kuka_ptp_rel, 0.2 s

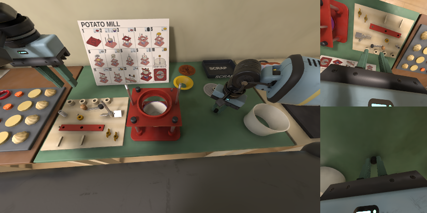R joints 118 61 -101 117 -96 80 -83, 446 -294 21, 0 -1 -100, 64 77 0, 18. L joints 133 55 -82 112 106 -104 60, 450 264 224, -1 -1 -100, 0 100 -1, 31. Torso joints 383. Base. Head -4 56. Camera 193 -5 453, 55 -4 -83, -7 -100 0

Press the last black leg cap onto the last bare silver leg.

R: PTP_REL {A1 0.55, A2 0.06, A3 0.41, A4 0.22, A5 0.62, A6 0.69, A7 0.05}
R: GRIP(0.0)
